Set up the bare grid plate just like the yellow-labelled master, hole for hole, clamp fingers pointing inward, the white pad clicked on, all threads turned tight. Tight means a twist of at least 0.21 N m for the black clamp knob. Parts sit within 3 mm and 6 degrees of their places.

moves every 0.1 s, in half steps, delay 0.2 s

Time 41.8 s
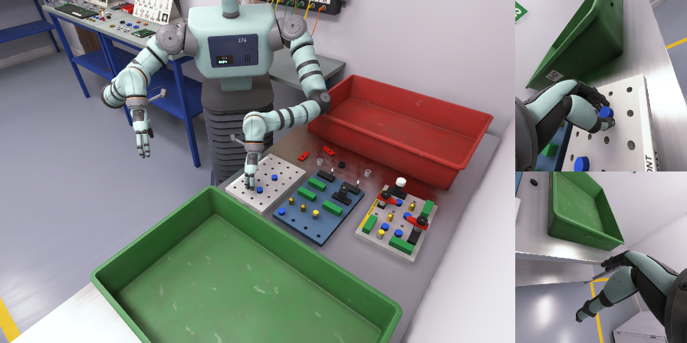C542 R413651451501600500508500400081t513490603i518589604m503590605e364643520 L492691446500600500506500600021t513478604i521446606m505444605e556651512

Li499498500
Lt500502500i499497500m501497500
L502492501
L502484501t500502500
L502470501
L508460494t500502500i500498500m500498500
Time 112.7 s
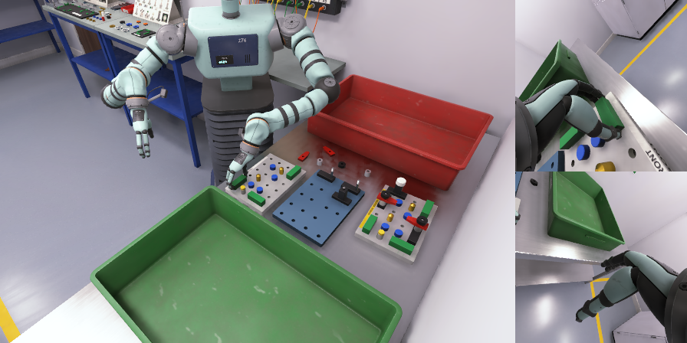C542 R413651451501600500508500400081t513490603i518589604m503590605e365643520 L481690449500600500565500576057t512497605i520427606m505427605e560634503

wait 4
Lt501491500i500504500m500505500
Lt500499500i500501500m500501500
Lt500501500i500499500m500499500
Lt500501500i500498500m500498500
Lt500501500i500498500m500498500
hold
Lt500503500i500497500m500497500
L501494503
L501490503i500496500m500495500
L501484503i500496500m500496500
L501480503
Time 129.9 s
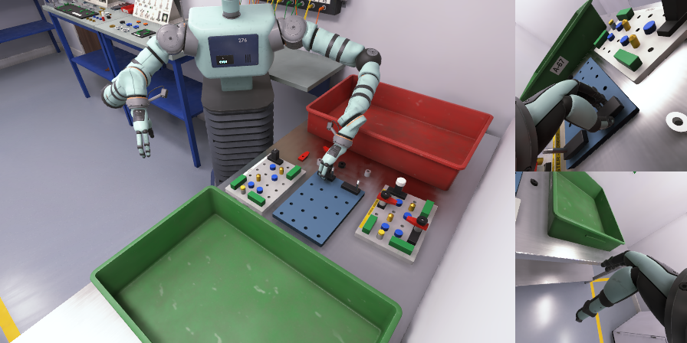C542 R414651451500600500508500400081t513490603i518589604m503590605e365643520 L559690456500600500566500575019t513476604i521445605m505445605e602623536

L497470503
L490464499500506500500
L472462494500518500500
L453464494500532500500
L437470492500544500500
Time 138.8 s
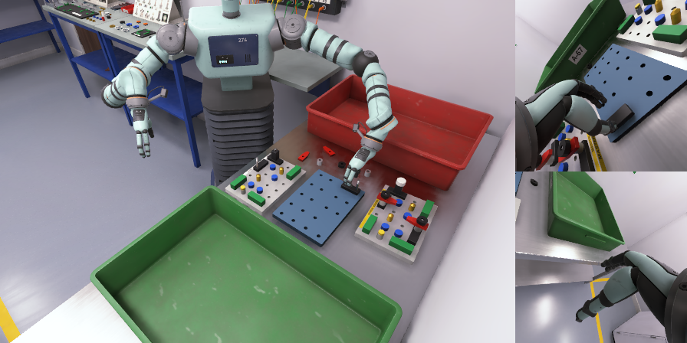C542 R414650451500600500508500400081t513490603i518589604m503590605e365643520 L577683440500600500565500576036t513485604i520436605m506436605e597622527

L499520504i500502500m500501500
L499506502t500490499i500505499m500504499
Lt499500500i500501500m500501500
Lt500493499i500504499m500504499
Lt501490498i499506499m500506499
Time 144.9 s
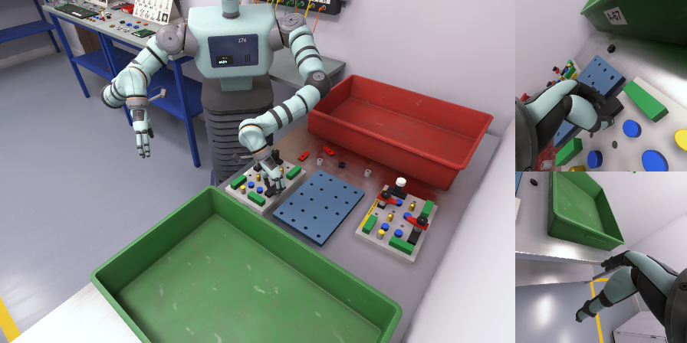C542 R413651451501600500508500400081t513490603i518589604m503590605e364643520 L511689437500600500425500566019t513476604i519444605m506444605e551626497

L501508503
L501506503
hold
hold
hold
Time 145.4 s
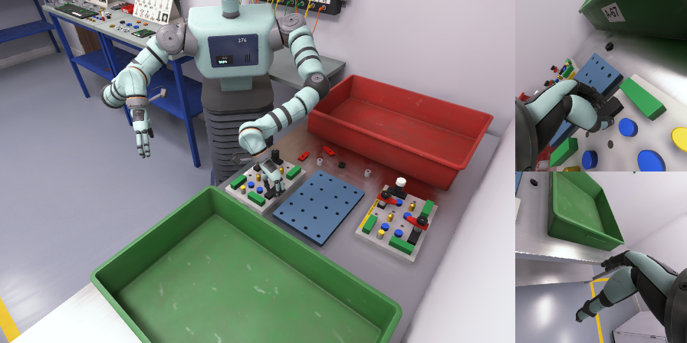C542 R413650451501600500508500400081t513490603i518589604m503590605e364643520 L511691437500600500425500566019t513476604i519444605m506444605e550628498

L501496503
hold
hold
hold
L501496503
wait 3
Lt502487496i500506499m499506498
Lt500495499i500502499m500502499
Lt500501500i500499500m500499500
Lt500501500
Lt500502500i500498500m500498500
Lt500502500i500498500m500498500
hold
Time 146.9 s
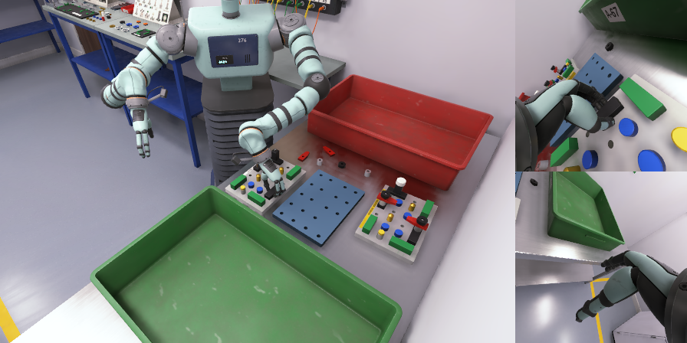C542 R413651451501600500508500400081t513490603i518589604m503590605e364643520 L511691437500600500425500566023t513478604i520442605m506442605e550628498

Lt500502500
Lt500504500i500499500m500498500
Lt500504500i500497500m500497500
L503490503
L503476503500502500500
L501460503
L501444503
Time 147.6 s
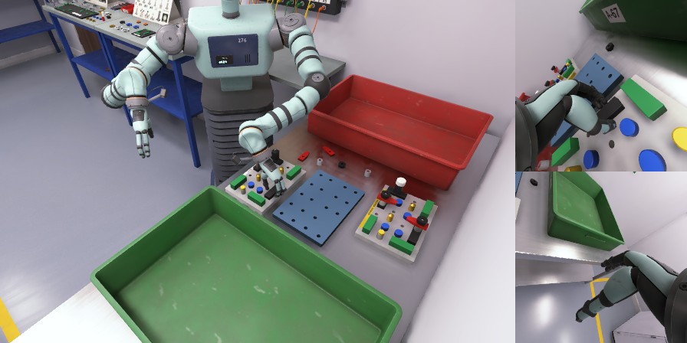C542 R413651451501600500508500400081t513490603i518589604m503590605e365643520 L511690437500600500425500566032t512483604i520438605m506438605e550628498

L505436504
L520450516
L541470529
L565484544
L586490556
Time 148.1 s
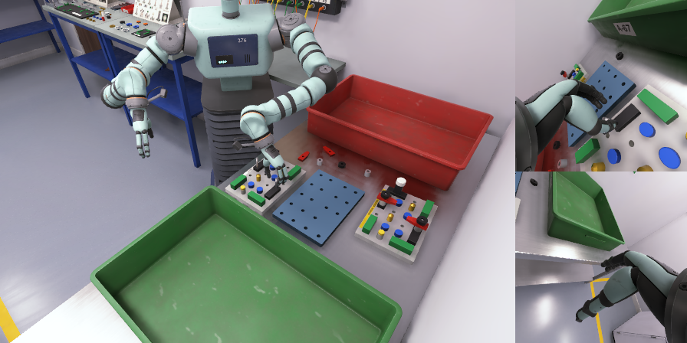C542 R413651451501600500508500400081t513490603i518589604m503590605e364643520 L513677439500600499425500566032t512483604i520438605m506438605e555621497

L604494560500502500500
L611496558
L615498552
L619500547503500499500
L622500539503502499500
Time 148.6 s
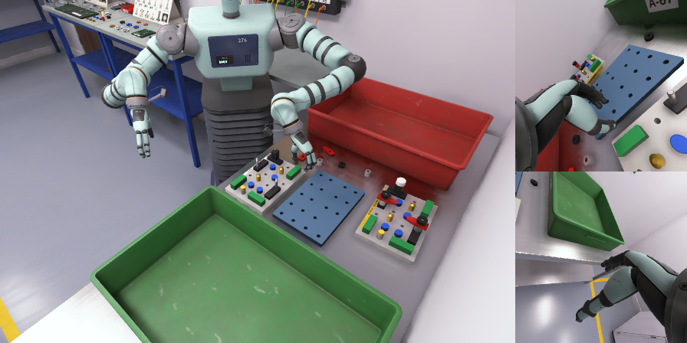C542 R413650451501600500508500400081t513490603i518589604m503590605e364643520 L539675453500600498426501567032t512483604i520438605m506438605e580617509

L622500533
L623502525
L623504518502502501500e542470568
L617510512e531474558
L609516505e521486543
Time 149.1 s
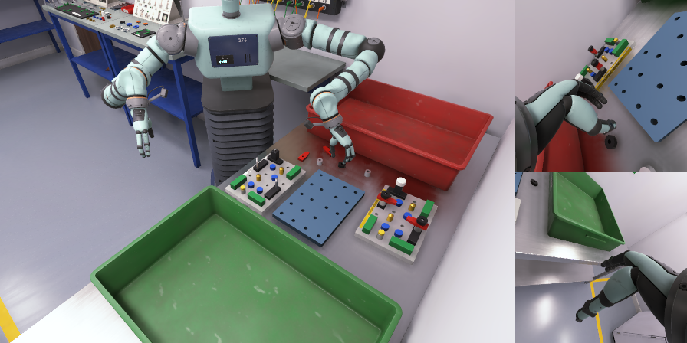C542 R413650451501600500508500400081t513490603i518589604m503590605e365643520 L572676461500600500427500568032t512483604i520438605m506438605e601612531

L589520500
L564524499
L536522500
L515516501
L504510501
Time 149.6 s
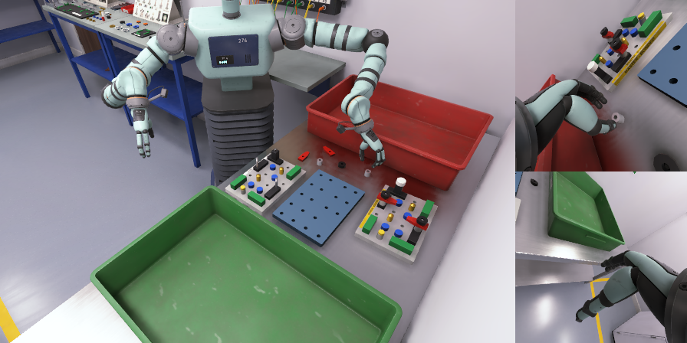C542 R414650451500600500508500400081t513490603i518589604m503590605e365643519 L597682462499600501427499569032t512483604i520438605m506438605e606608542

L499504502498502499500
L499498502
hold
hold
hold
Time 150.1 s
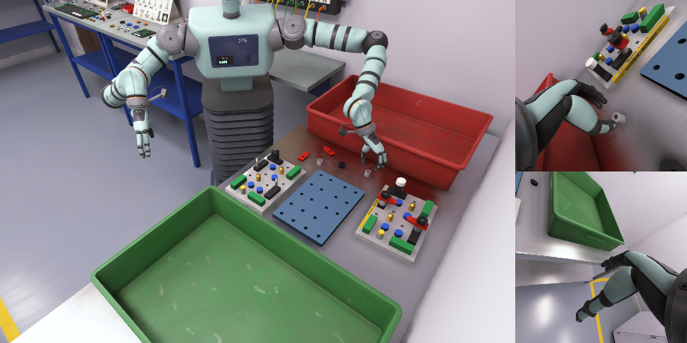C542 R414650451500600500508500400081t513490603i518589604m503590605e365643519 L598685462500600500428500570032t512483604i520438605m506438605e607610542

hold
hold
L496496501
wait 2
L499498502
hold
L499498502
L501506503
L501516504501498498500
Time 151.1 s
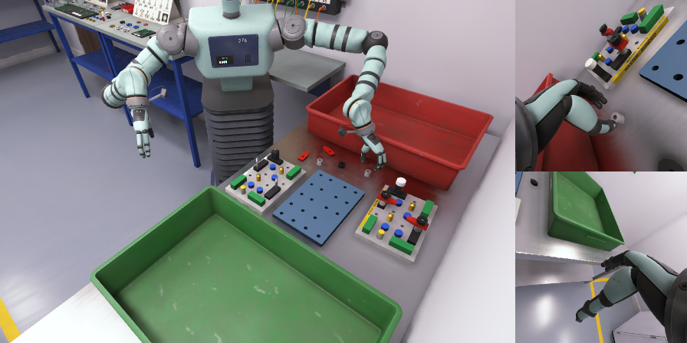C542 R414650451500600500508500400081t513490603i518589604m503590605e365643519 L597685461500600500428500569032t512483604i520438605m506438605e606610542

L501524504
L501530503500498500500
L499526502
L499518502t500497500i500502500m500502500
L499510504t500495500i500504500m500504500
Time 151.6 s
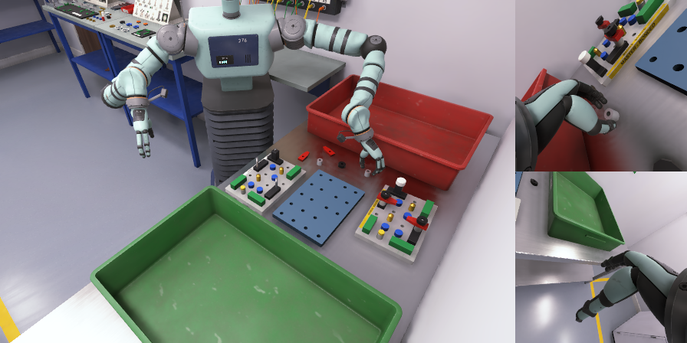C542 R414651451500600500508500400081t513490603i518589604m503590605e365643519 L598692462500600500427500568032t512483604i520438605m506438605e606613541

L499504502t500495500m500504500
Li500504500m500504500
Lt500498500i500501500m500501500
Lt501494499i500502500m499503500
Lt500497500i500503500m500504500
Lt500497500i500504500m500504500
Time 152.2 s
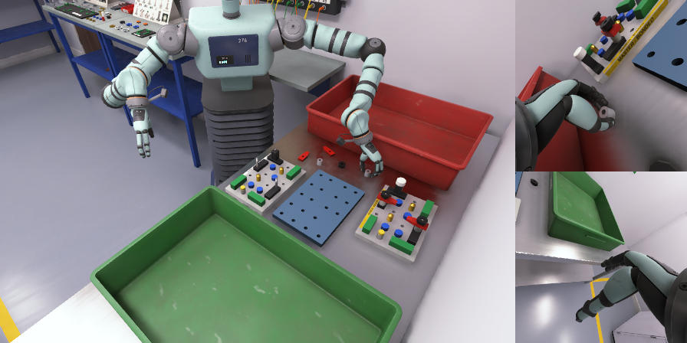C542 R414650451500600500508500400081t513490603i518589604m503590605e364643519 L598694462500600500427500568023t513478604i520443605m506443605e605615540

Lt500498500i500504500m500504500
Lt500497500i500504500m500505500
Lt500501500i500502500
Lt500498500i500501500m500501500
Lt500492498i500502499m500502499
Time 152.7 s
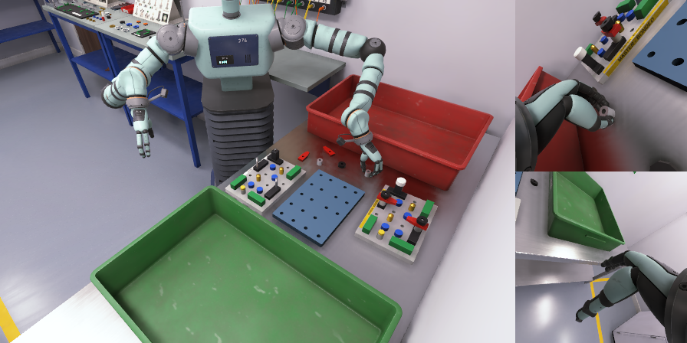C542 R414650451500600500508500400081t513490603i518589604m503590605e365643519 L598694462500600500427500568015t513475604i520446605m505447605e605615540

Lt501487496i499504498m500503498
Lt501491497i499503499m500503498
Lt501491498i499505499m499505498
Li499506499
hold
